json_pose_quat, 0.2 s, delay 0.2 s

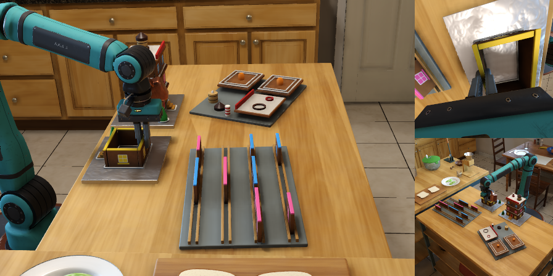R 507 -23 915, 0 0 -100, -97 -23 0, 8. Base. Camera 1120 -1228 1597, -30 84 -45, 95 31 -5
{"arm": {"position": [0.507, -0.023, 0.915], "rotation": [0.001, -0.785, 0.620, 0.000], "gripper": 0.008}, "base": [0.000, 0.000, 0.000]}

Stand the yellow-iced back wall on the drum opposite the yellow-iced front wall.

{"arm": {"rotation": [-0.003, -0.785, 0.620, -0.002], "gripper": 0.029}}
